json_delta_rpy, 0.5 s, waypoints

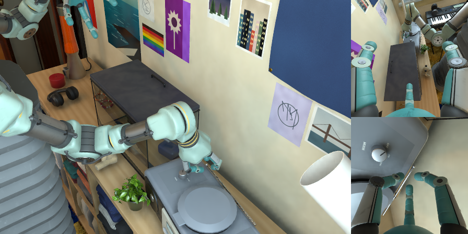R 547 -338 173, 47 0 -88, 88 -14 46, 26, tips 0 -21 146, 18 10 146, -18 10 146. L 445 105 487, 7 -84 -54, -95 -23 23, 142, tips 0 82 147, 71 -41 147, -71 -41 147. Camera 58 -856 877, 47 65 -60, 81 -59 0

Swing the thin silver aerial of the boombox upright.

{"right": {"position": {"x": 7.5, "y": 3.1, "z": -8.1}, "rotation": {"roll": 0.8, "pitch": -0.3, "yaw": 0.3}, "grip": 0.19, "thumb": {"thumb_x": 0.0, "thumb_y": 0.2, "thumb_z": -0.1}, "index": {"index_x": 0.3, "index_y": 0.1, "index_z": 0.1}, "middle": {"middle_x": -0.3, "middle_y": 0.1, "middle_z": 0.1}}, "left": {"position": {"x": -0.2, "y": 0.1, "z": 0.1}, "rotation": {"roll": 0.0, "pitch": -0.1, "yaw": 0.0}}}
